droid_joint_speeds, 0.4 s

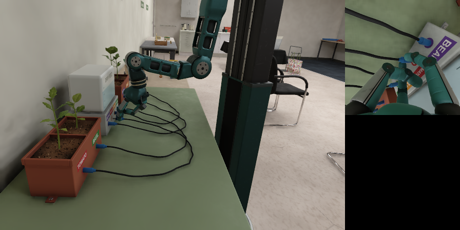R joints 3 1 102 4 -113 22, 432 -36 44, 45 -20 -87, 80 -35 49, 21, tips 0 30 106, 11 7 153, -13 7 154. Torso joints 812. Base. Camera 569 896 434, -33 -87 -37, -94 34 5

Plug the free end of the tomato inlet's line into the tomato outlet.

[0.06, 0.06, -0.06, 0.00, 0.00, -0.05, 0.95, 0.000, 0.000, 0.000, 0.000, 0.000, 0.000, 0.000, 0.000, 0.000, 0.000, 0.000, 0.000, 0.000]
